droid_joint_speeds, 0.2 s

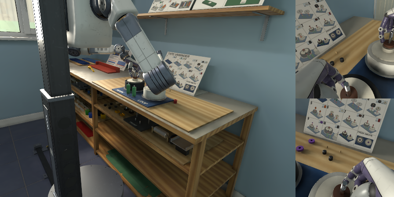R joints 9 42 -42 124 19 -58 66, 434 -98 919, 0 44 -90, 100 0 0, 18, tips 16 23 124, 15 68 125, 7 44 66, -10 42 58, -21 41 53. L joints 15 47 -38 114 62 -51 16, 435 118 919, -21 -40 -89, -87 50 -1, 19, tips 17 -22 125, 15 -67 125, 7 -45 65, -10 -42 58, -21 -41 53. Torso joints 811. Base. Camera -333 -915 1208, 62 71 -33, 77 -64 5

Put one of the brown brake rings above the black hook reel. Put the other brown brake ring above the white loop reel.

[0.00, 0.00, 0.00, 0.00, 0.00, 0.00, 0.00, 0.79, 0.000, -0.022, 0.002, -0.001, 0.025, 0.002, 0.000, 0.000, 0.000, 0.000, 0.000, 0.000, 0.000, 0.000, 0.000, 0.01, 0.00, 0.00, 0.00, 0.00, -0.01, 0.00, 0.78, -0.001, 0.025, 0.001, -0.002, -0.028, 0.003, 0.000, 0.000, 0.000, 0.000, -0.007, 0.001, 0.000, 0.000, 0.000, 0.000, 0.000, 0.000, 0.00]
